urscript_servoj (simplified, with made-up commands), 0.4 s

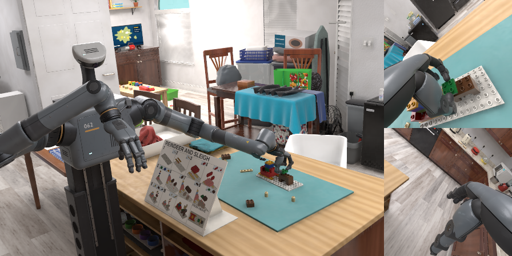R joints 75 67 -39 115 -108 97 -121, 495 -102 409, 0 0 -100, 100 0 0, 96, tips 17 -13 122, 29 106 123, 6 107 125, -18 107 121. L joints -2 59 1 76 23 -76 86, 414 732 68, -1 0 -100, 4 -100 0, 14, tips 17 -24 109, 26 -66 110, 6 -45 64, -14 -43 57. Torso joints 756. Base. Camera 1529 -655 862, -75 58 -30, 63 77 -8
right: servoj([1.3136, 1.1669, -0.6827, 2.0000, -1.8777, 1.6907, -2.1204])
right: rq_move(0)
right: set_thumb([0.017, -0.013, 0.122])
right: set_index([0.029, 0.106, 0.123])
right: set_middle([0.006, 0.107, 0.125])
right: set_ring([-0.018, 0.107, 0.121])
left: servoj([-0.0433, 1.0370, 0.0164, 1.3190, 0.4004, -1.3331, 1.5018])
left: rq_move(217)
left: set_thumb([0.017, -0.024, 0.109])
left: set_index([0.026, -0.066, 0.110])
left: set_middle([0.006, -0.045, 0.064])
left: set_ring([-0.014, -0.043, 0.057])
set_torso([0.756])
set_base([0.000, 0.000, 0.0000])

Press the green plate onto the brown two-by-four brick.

right: servoj([1.3140, 1.1657, -0.6835, 1.9987, -1.8783, 1.6908, -2.1207])
left: servoj([-0.0145, 1.0353, 0.0153, 1.2837, 0.4348, -1.3455, 1.4752])
left: rq_move(255)
left: set_thumb([0.020, -0.042, 0.101])
left: set_index([0.025, -0.049, 0.101])
left: set_ring([-0.013, -0.042, 0.057])
set_base([0.000, 0.000, 0.0002])
